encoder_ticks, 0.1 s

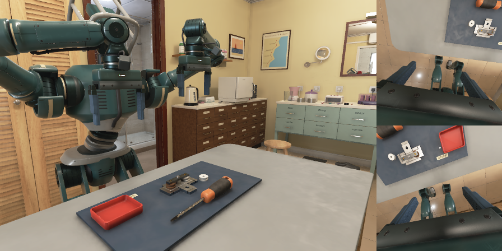R joints 114 34 -91 106 -68 97 -108, 402 -109 188, 0 0 -100, 0 -100 0, 110. L joints 131 46 -101 109 -57 98 -117, 375 182 242, 0 0 -100, 0 -100 0, 110. Torso joints 331. Base. Camera 950 -358 279, -73 65 -19, 66 75 0
3341,2438,1016,3249,1278,3149,825,110,3542,2569,894,3289,1399,3167,717,110,331,0,0,2048

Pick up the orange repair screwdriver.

3341,2438,1016,3249,1278,3149,825,110,3542,2569,894,3289,1399,3168,717,110,331,6,-9,2095
